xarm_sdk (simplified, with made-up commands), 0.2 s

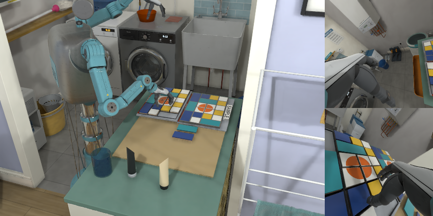R 404 -311 62, 9 -3 -100, 98 -17 9, 63, tips 15 8 124, 21 86 125, 4 85 125. L 538 62 497, 0 0 -100, -100 0 0, 96, tips 15 12 123, 21 -106 124, 4 -106 125. Base. Camera -360 -1849 1084, 38 77 -52, 89 -45 -1
right.set_servo_cartesian([404.2, -310.9, 61.9, 174.7, 0.7, 79.8])
right.set_gripper_position(556)
right.move_thumb(15.2, 7.8, 124.4)
right.move_index(21.4, 85.7, 125.4)
right.move_middle(4.2, 85.3, 124.9)
left.set_servo_cartesian([537.7, 62.3, 497.2, -180.0, 0.0, -90.0])
left.set_gripper_position(850)
left.move_thumb(15.2, 12.0, 123.1)
left.move_index(21.2, -105.7, 124.2)
left.move_middle(4.1, -106.2, 125.3)
base.move(0.0, 0.0, 0.0)

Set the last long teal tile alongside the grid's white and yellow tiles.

right.set_servo_cartesian([409.9, -365.9, 61.8, 175.6, 0.3, 92.3])
right.set_gripper_position(559)
right.move_thumb(15.4, 7.2, 124.3)
right.move_index(21.3, 86.8, 125.4)
right.move_middle(4.2, 85.5, 124.9)
left.set_servo_cartesian([537.6, 62.5, 497.1, -180.0, 0.0, -90.0])
